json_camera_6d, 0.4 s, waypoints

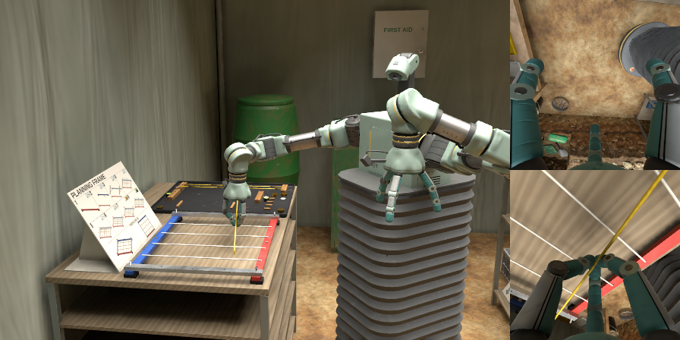R -64 183 1845, -3 97 24, 100 2 3, 0, tips 0 -7 146, 6 3 146, -6 3 146. L 354 88 1266, 2 97 26, -43 -22 87, 142, tips 0 82 147, 71 -41 147, -71 -41 147. Base. Camera 743, -2 -97 -26
{"right": {"position": [-0.064, 0.183, 1.845], "rotation": [-0.024, -0.245, 0.969, 0.999, 0.019, 0.030], "gripper": 0.000, "thumb": [0.000, -0.007, 0.146], "index": [0.006, 0.003, 0.146], "middle": [-0.006, 0.003, 0.146]}, "left": {"position": [0.354, 0.088, 1.266], "rotation": [-0.902, 0.129, -0.412, -0.431, -0.224, 0.874], "gripper": 0.142, "thumb": [0.000, 0.082, 0.147], "index": [0.071, -0.041, 0.147], "middle": [-0.071, -0.041, 0.147]}, "base": [0.000, 0.000, 0.000]}

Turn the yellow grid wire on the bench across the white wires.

{"right": {"position": [-0.056, 0.219, 1.843], "rotation": [0.135, -0.246, 0.960, 0.990, 0.060, -0.124], "gripper": 0.000, "thumb": [0.000, -0.002, 0.144], "index": [-0.002, -0.001, 0.143], "middle": [0.002, 0.000, 0.142]}, "left": {"position": [0.353, 0.089, 1.266], "rotation": [-0.902, 0.128, -0.413, -0.432, -0.223, 0.874], "gripper": 0.142, "thumb": [0.000, 0.082, 0.147], "index": [0.071, -0.041, 0.147], "middle": [-0.071, -0.041, 0.147]}, "base": [0.000, 0.000, 0.000]}
